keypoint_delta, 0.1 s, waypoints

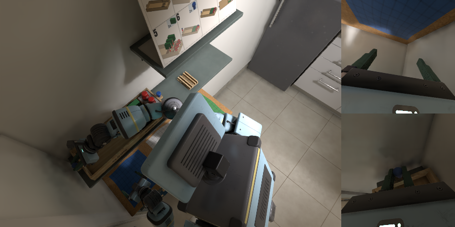R -450 834 169, -68 57 -46, -56 0 83, 23. L -269 1121 129, -69 57 44, -54 1 -84, 110. Base. Camera 1978, -4 90 44, 100 4 0

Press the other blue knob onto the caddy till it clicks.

R498506499489500517515500480 L498500499501502502503501501 B500500500
